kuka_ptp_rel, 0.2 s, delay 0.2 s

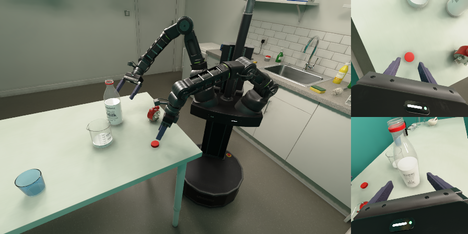R joints 25 -6 -59 122 72 49 52, 291 -625 997, 80 -20 -56, -24 -97 0, 110. L joints -48 68 -5 53 2 57 144, 496 -321 937, 5 -33 -94, -99 -15 0, 58. Torso joints 544. Camera 1156 -100 1516, -80 -18 -57, -26 96 6

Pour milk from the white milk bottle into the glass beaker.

R: PTP_REL {A1 -0.74, A2 2.78, A3 -0.49, A4 -0.43, A5 3.90, A6 0.95, A7 -2.40}
L: PTP_REL {A1 0.09, A2 2.02, A3 -0.01, A4 -1.50, A5 0.09, A6 -0.51, A7 -0.01}
